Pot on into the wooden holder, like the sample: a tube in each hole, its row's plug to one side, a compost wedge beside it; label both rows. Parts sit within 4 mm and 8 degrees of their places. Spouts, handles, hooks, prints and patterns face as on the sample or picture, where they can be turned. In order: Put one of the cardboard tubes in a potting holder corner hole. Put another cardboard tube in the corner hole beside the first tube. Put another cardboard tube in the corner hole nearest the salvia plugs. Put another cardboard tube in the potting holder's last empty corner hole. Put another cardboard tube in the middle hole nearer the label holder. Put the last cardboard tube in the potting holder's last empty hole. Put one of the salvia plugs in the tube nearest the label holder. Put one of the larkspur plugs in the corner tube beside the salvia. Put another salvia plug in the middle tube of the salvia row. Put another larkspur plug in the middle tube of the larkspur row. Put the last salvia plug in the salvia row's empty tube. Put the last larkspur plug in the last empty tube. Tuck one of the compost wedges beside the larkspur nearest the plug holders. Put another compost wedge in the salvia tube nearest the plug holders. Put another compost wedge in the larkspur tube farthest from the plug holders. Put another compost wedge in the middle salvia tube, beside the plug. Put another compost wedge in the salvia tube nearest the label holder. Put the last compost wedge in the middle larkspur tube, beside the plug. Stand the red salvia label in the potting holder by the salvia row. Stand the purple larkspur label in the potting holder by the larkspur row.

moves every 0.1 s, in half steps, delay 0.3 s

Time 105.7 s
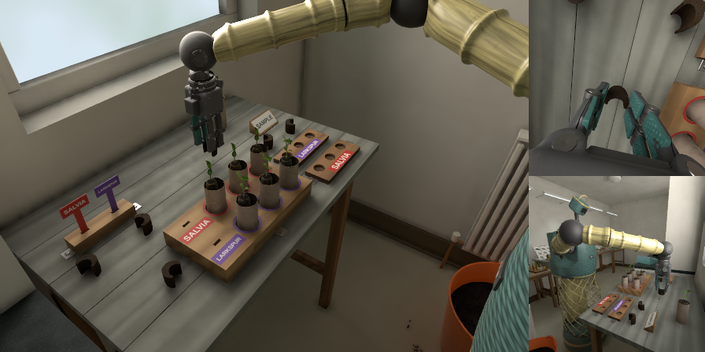C539 R464631449499600500575501433037e581550459

R538422473500538500500
R546428467498538499500
R554438463498538499500e548464507
R559446458498538499500
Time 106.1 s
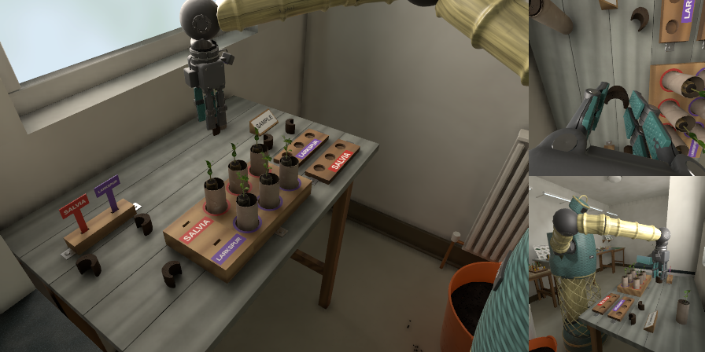C539 R467615447499600500556500417037e587538459

R566456456499538498500
R569462452501536498500
R569468452501536498500
R569470450498538499500
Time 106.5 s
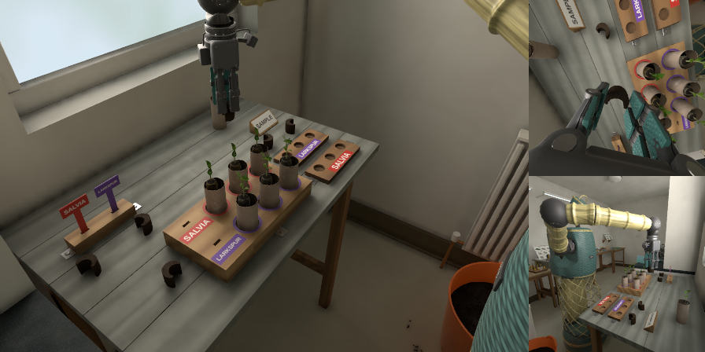C539 R479599438499600500527500404037e597530460

R571472451498538499500
R574476449499538498500
R572488447499538498500e551482501
R570504448498538499500
